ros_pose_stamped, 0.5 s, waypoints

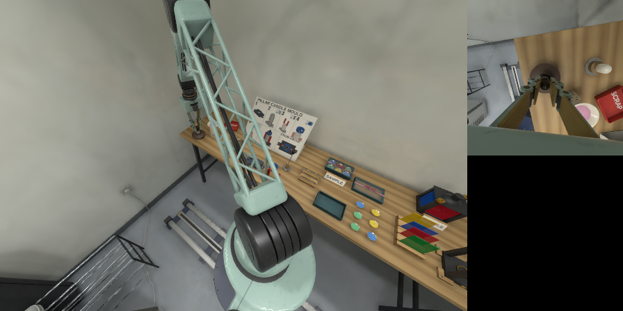R 803 -417 859, 0 0 -100, -28 -96 0, 25. Camera 27 148 1586, 40 -52 -75, -79 -61 0
pose: {position: {x: 0.8026, y: -0.4173, z: 0.8589}, orientation: {x: -0.990, y: 0.142, z: 0.000, w: 0.000}}
gripper: {position: 0.0246}

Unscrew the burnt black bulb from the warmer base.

pose: {position: {x: 0.8026, y: -0.4173, z: 0.8579}, orientation: {x: -1.000, y: 0.031, z: -0.001, w: 0.000}}
gripper: {position: 0.0149}
